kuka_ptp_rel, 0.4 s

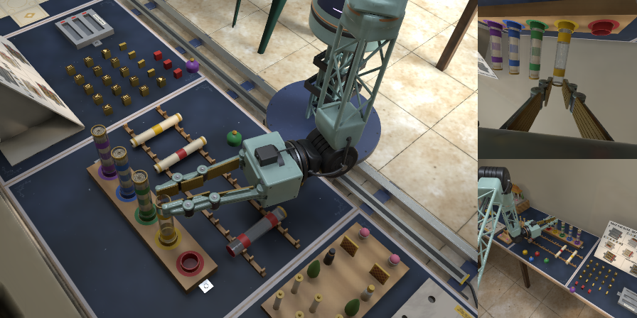R joints -34 71 100 -126 85 -7, 964 306 166, 94 -33 0, 33 94 0, 28. Torso joints 224. Base. Camera 1202 711 896, -43 -43 -79, -75 66 5

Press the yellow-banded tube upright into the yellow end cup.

PTP_REL {A1 -0.02, A2 0.28, A3 -0.24, A4 0.02, A5 0.02, A6 0.03}
GRIP(19.0)
